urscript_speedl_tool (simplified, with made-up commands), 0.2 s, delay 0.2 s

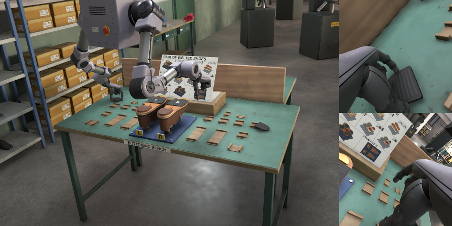R 132 617 1657, 11 99 12, 51 -16 85, 55, tips 15 -1 124, 25 94 125, 5 43 74, -11 40 66, -27 38 59. L -453 831 2246, 1 100 1, -75 1 -66, 43, tips 14 -5 124, 24 -83 126, 5 -43 70, -11 -40 62, -27 -38 57. Base. Camera 837, -3 40 92, 100 7 0

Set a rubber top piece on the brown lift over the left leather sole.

right: speedl(in_tool([0.000, 0.000, 0.000, 0.00, 0.00, 0.00]), a=5)
right: rq_move(107)
right: set_thumb([0.000, 0.000, 0.000])
right: set_index([0.000, 0.000, 0.000])
right: set_middle([0.000, 0.000, 0.000])
right: set_ring([0.000, 0.000, 0.000])
right: set_little([0.000, 0.000, 0.000])
left: speedl(in_tool([0.000, 0.000, -0.061, 0.00, 0.00, 0.00]), a=5)
left: rq_move(180)
left: set_thumb([0.000, 0.000, 0.000])
left: set_index([0.000, 0.000, 0.000])
left: set_middle([0.000, 0.000, -0.009])
left: set_ring([0.000, -0.005, -0.005])
left: set_little([0.000, -0.005, -0.005])
set_base([0.000, 0.000, 0.00])
